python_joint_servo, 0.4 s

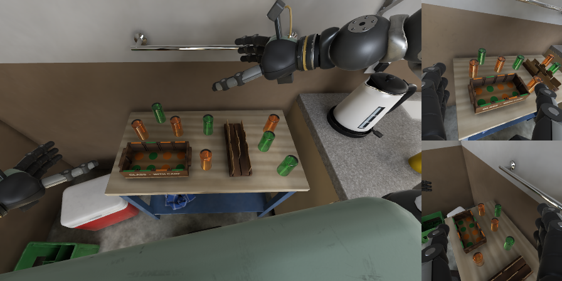R joints 52 72 -22 141 -56 1 -166, 483 -129 465, 57 69 -44, 79 -61 7, 126, tips 0 -75 145, 23 74 147, 0 74 147, -23 74 147. L joints -37 32 57 144 -64 6 161, 401 322 301, 78 -51 -36, -50 -85 14, 126, tips 0 76 145, 23 -74 147, 0 -74 147, -23 -74 147. Torso joints 753. Base. Camera 121 -5 708, 55 -11 -83, -19 -98 1
right.servo_j([0.911, 1.260, -0.380, 2.461, -0.984, 0.016, -2.903])
right.gripper.move(0.126)
right.move_thumb(0.000, -0.075, 0.145)
right.move_index(0.023, 0.074, 0.147)
right.move_middle(0.000, 0.074, 0.147)
right.move_ring(-0.023, 0.074, 0.147)
left.servo_j([-0.639, 0.552, 0.997, 2.511, -1.119, 0.110, 2.813])
left.gripper.move(0.126)
left.move_thumb(0.000, 0.076, 0.145)
left.move_index(0.023, -0.074, 0.147)
left.move_middle(0.000, -0.074, 0.147)
left.move_ring(-0.023, -0.074, 0.147)
torso.move(0.753)
base.move(0.000, 0.000, 0.000)

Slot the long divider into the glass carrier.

right.servo_j([0.914, 1.257, -0.381, 2.461, -0.987, 0.015, -2.902])
left.servo_j([-0.640, 0.551, 0.996, 2.510, -1.119, 0.111, 2.811])
base.move(0.006, -0.087, -0.027)
